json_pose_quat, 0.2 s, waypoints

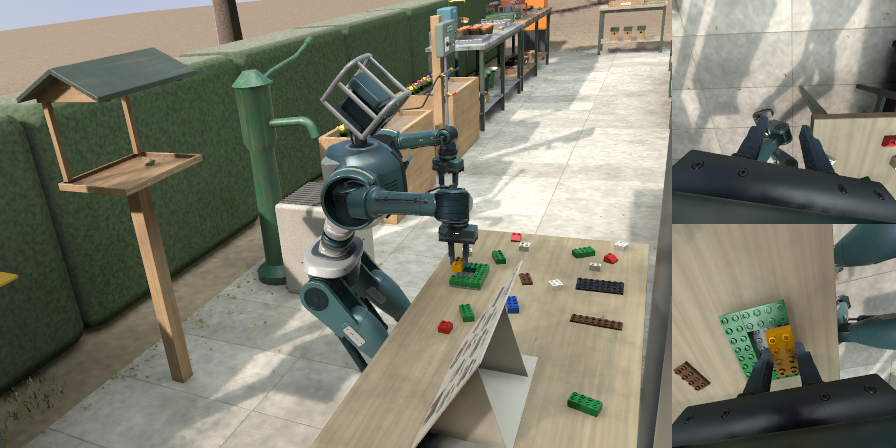R 322 -37 60, 0 0 -100, -99 15 0, 31. L 232 426 133, -1 0 -100, 91 -42 -1, 45. Base. Camera 538 -1749 917, -31 87 -38, 95 29 -10
{"right": {"position": [0.322, -0.037, 0.060], "rotation": [0.001, -0.650, 0.760, 0.000], "gripper": 0.031}, "left": {"position": [0.232, 0.426, 0.133], "rotation": [0.002, -0.841, -0.540, 0.006], "gripper": 0.045}, "base": [0.000, 0.000, 0.000]}

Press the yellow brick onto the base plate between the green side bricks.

{"right": {"position": [0.322, -0.035, 0.057], "rotation": [0.001, -0.654, 0.757, 0.000], "gripper": 0.000}}
